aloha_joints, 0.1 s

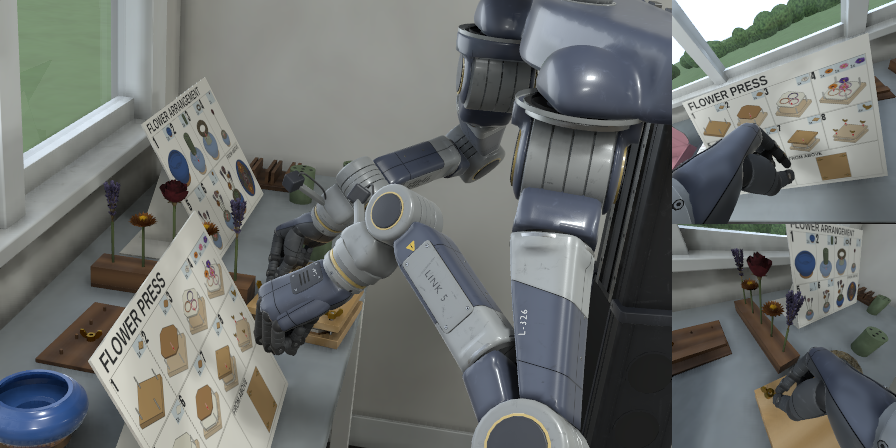R joints 93 50 -129 121 -1 -79 124, 387 -262 83, 33 28 -90, 44 -89 -11, 0, tips 16 38 125, 17 51 125, 7 45 63, -10 43 56, -22 42 51. L joints 73 41 -111 136 10 -87 72, 360 113 176, 4 -25 -97, -98 -17 0, 0, tips 14 -38 125, 16 -55 126, 6 -43 74, -10 -40 66, -22 -39 60. Torso joints 647. Base. Camera 355 1092 730, -4 -93 -37, -100 1 9
[1.269, 0.714, -1.940, 2.372, 0.179, -1.516, 1.264, 0.00, 0.014, -0.038, 0.125, 0.016, -0.055, 0.126, 0.006, -0.043, 0.074, -0.010, -0.040, 0.066, -0.022, -0.039, 0.060, 1.619, 0.865, -2.244, 2.119, -0.014, -1.371, 2.162, 0.00, 0.016, 0.038, 0.125, 0.017, 0.051, 0.125, 0.007, 0.045, 0.063, -0.010, 0.043, 0.056, -0.022, 0.042, 0.051, 0.647, 0.000, 0.000, 0.000]

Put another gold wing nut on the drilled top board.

[1.268, 0.714, -1.939, 2.375, 0.179, -1.519, 1.265, 0.00, 0.015, -0.038, 0.125, 0.015, -0.055, 0.126, 0.006, -0.043, 0.074, -0.010, -0.040, 0.066, -0.021, -0.039, 0.060, 1.618, 0.874, -2.249, 2.099, -0.005, -1.349, 2.172, 0.00, 0.019, 0.049, 0.121, 0.019, 0.041, 0.122, 0.007, 0.045, 0.063, -0.011, 0.042, 0.056, -0.021, 0.041, 0.052, 0.646, 0.000, 0.000, 0.000]
